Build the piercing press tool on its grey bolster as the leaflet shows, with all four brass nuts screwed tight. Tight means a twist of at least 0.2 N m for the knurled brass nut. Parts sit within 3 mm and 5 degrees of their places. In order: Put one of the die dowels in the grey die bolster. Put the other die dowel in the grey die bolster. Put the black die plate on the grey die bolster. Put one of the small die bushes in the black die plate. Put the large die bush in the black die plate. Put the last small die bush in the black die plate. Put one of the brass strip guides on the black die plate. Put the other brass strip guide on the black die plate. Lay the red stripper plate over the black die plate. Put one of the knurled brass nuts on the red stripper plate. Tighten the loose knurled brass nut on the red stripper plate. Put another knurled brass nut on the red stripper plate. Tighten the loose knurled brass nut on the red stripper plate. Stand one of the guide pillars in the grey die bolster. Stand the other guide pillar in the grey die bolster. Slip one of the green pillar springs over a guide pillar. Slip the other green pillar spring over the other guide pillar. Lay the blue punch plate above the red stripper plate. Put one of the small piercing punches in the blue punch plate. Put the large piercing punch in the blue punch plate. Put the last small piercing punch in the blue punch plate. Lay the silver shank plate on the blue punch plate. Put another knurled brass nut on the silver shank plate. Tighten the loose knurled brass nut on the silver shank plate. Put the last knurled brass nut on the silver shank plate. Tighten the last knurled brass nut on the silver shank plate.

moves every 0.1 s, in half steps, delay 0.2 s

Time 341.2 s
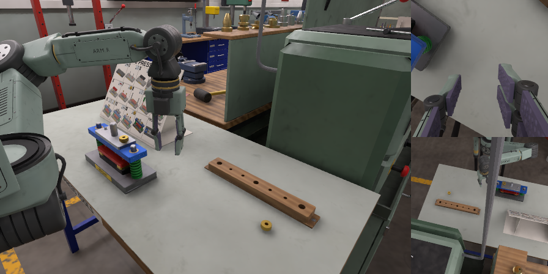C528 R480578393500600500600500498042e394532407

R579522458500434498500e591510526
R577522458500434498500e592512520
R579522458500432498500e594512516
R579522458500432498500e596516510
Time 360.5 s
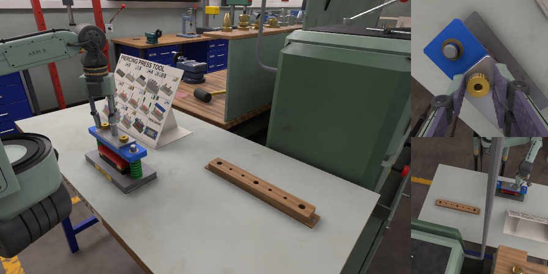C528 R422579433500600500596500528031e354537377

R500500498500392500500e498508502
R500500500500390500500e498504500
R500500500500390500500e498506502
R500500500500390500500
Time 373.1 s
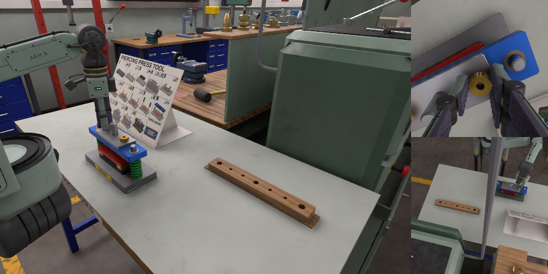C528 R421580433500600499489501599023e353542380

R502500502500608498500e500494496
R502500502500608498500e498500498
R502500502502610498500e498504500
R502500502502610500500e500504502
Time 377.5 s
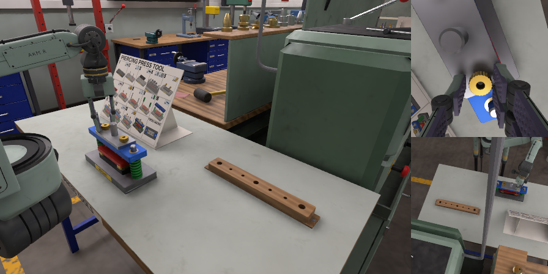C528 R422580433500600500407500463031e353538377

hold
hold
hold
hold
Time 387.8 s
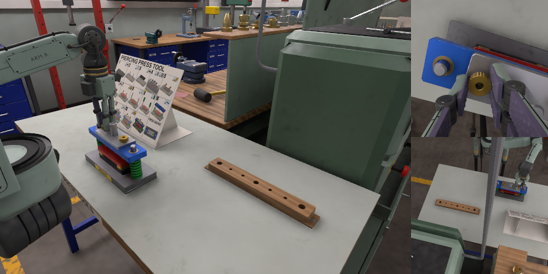C528 R421580434500600500589500455024e353545381

R500500500500502500506
hold
hold
hold
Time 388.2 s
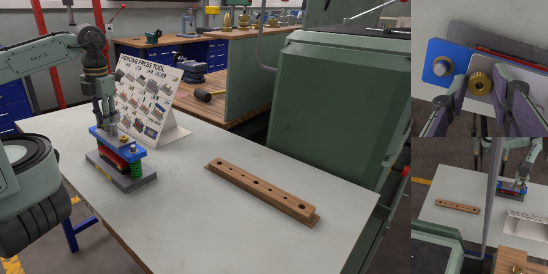C528 R421580433500600500589500454030e353545381

hold
R500474500500500500504
R500444496e508470496
R500424482e510456488
R501416466e508456482
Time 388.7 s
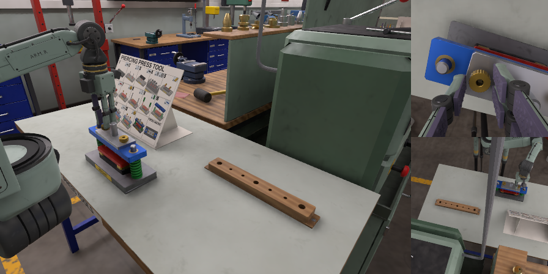C528 R421574433500600500589500454034e354542381

R501422448e501468478
R500434434e495480478
R501452440e494488482
R501464456e498494492
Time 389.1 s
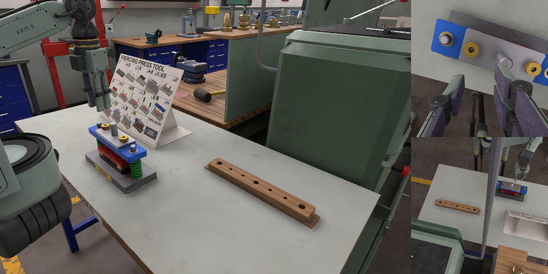C528 R422557423500600501589500454034e354535376

R501482476
hold
R500500500
hold
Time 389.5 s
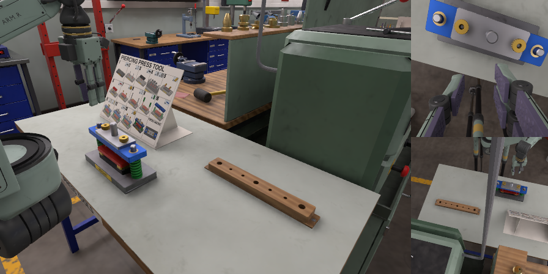C528 R422552417500600500589500454034e354534375

R498500502500496500540
R496504510500486498500
R493510522502472496500
R489526532500456498500e494510500
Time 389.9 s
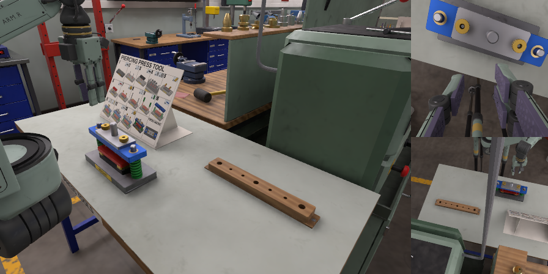C528 R421553418500600500591500458040e354534375

R487542538500442500500e494508498
R487550540500438500500e496500492
R485552540500434500500e496502494
R485552540500434500500e496512502
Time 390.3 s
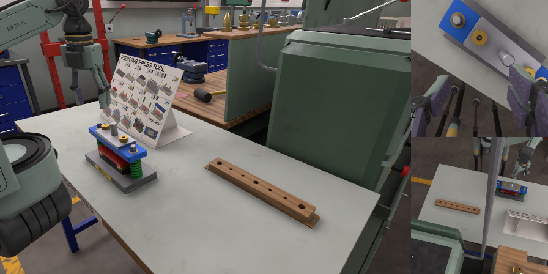C528 R419561425501600500600499497073e353535374

R485552540500436500500e498510504
R485552540500436502500e500502502
R487552538500436502500e500498500
R489554532502444500500e500502500
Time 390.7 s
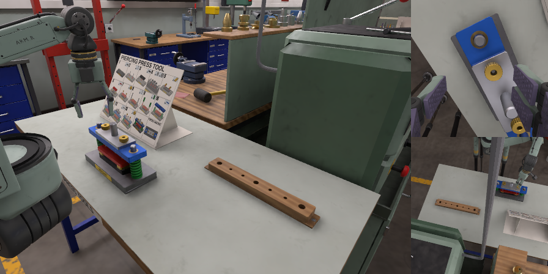C528 R415572434500600500589500545074e352536375

R491552526502456500500e496508500
R494550514500474500500e494514502
R498544506e494516502
R500526502
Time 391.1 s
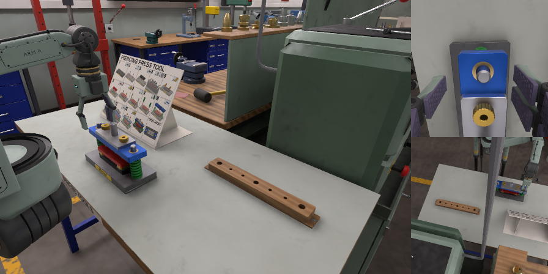C528 R414584440500600499569500572074e352538376

hold
hold
R498498500502500500460
R498500500502500500460
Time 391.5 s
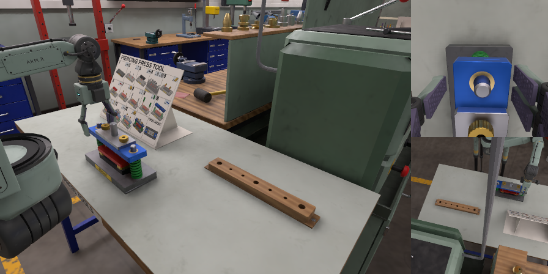C528 R414587440500600500569500572074e352539376

R500500500500500500460
R502500500500500500460
R500500500500500500460
R500500500500500500490
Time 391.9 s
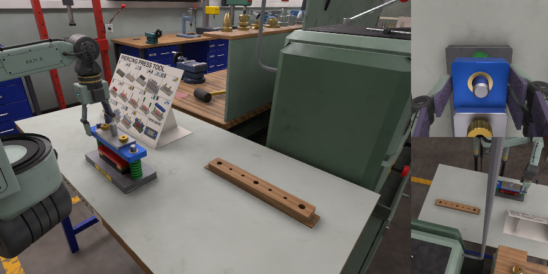C528 R413587440500600500569500572058e352539375

R500500500500500500490
R500500500500500500490
R498500498
hold
hold
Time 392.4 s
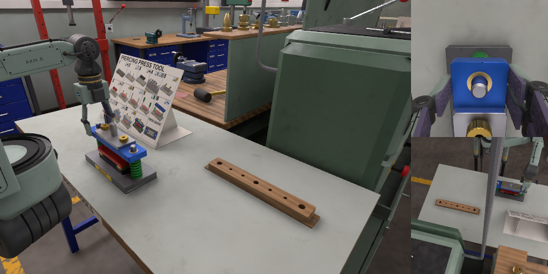C528 R413587440500600500569500572058e351539375

hold
hold
hold
R498500500498500500512
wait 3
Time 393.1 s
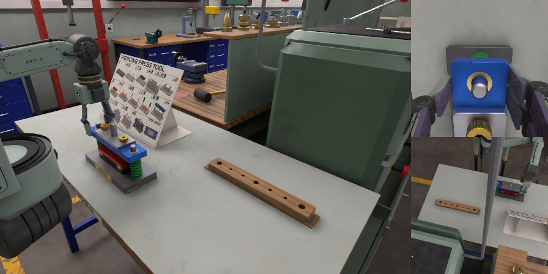C528 R413587440500600500569500572062e352539375

hold
hold
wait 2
R500472500500500500504
R502442496
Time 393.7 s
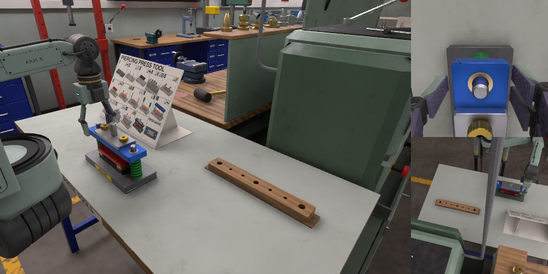C528 R413587440500600500569500572070e352539376

R504424482e506482496
R503418464e500488492
R505424446e494494486
R506436432e491492478
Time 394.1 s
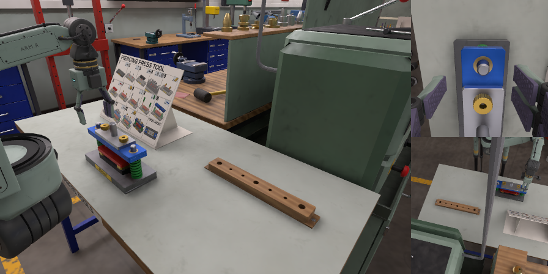C528 R414572436500600500569500572074e352536374

R507450438e492498484
R503466454e496498490
R501484476
hold
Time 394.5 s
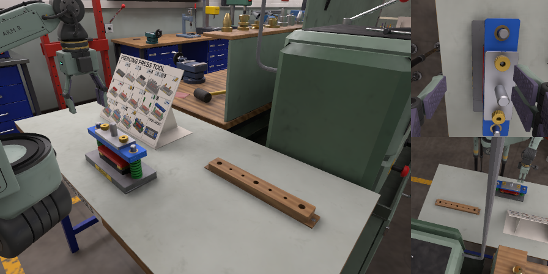C528 R415560424500600500569499572074e351535371

hold
hold
hold
hold
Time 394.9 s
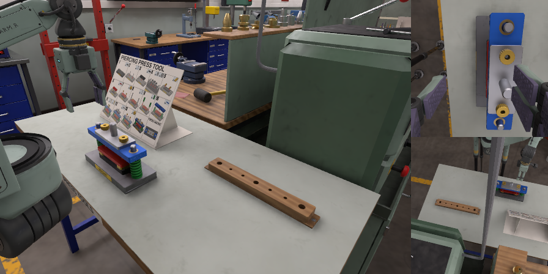C528 R415560423500600500569500572074e351535370

hold
hold
hold
hold
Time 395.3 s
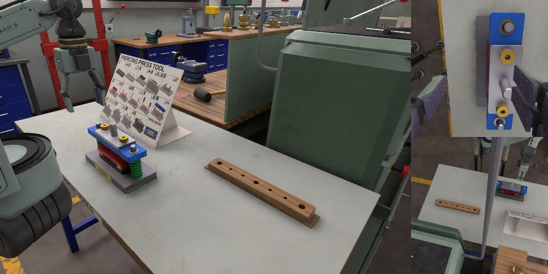C528 R415560423500600500569500572074e351535370

hold
hold
hold
hold
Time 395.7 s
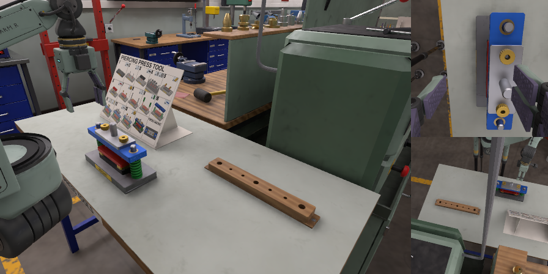C528 R415560423500600500569500572074e351535370

done
